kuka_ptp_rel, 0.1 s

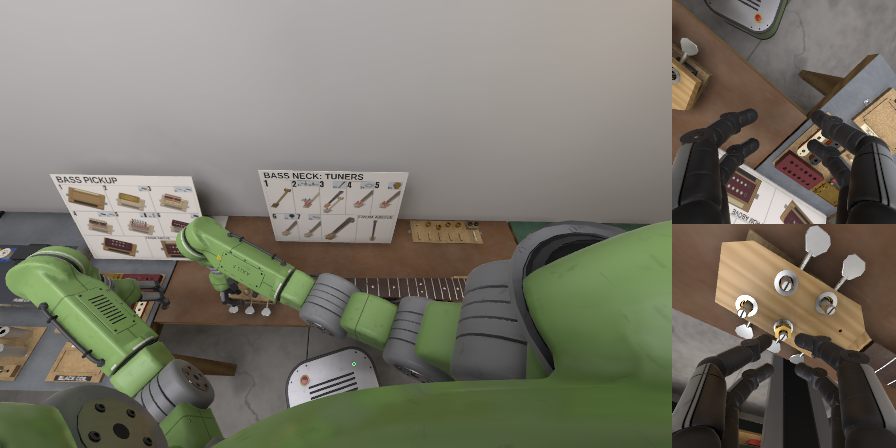R joints -48 16 40 46 131 142 -111, 378 174 87, -18 -5 -98, 26 -97 0, 23, tips 19 -19 147, 18 19 146, -18 20 146, -18 -19 146. L joints 35 -28 78 61 123 145 21, 386 412 134, 0 0 -100, -39 92 0, 55, tips 19 36 147, 18 -36 147, -18 -36 147, -18 35 147. Torso joints 833. Base. Head -16 57. Camera 100 -17 786, 52 -15 -84, -28 -96 0

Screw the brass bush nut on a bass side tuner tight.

R: PTP_REL {A1 -0.74, A2 0.45, A3 1.78, A4 -3.66, A5 -1.58, A6 -1.01, A7 -10.86}
R: GRIP(22.8)
L: GRIP(55.1)
